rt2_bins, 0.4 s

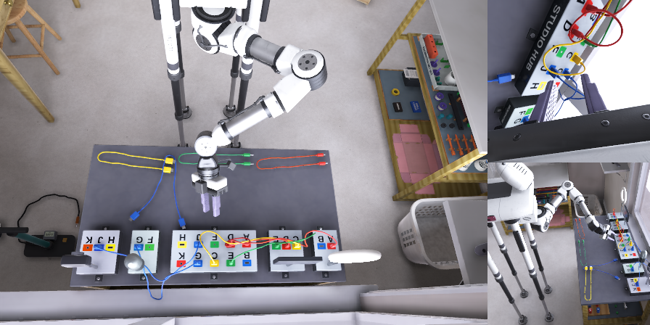R 779 -27 943, 72 4 -69, 49 68 55, 36. Base. Camera 1049 -52 1980, -38 13 -92, 8 99 10

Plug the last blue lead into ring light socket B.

0 115 101 122 199 146 80 172 128 128 128
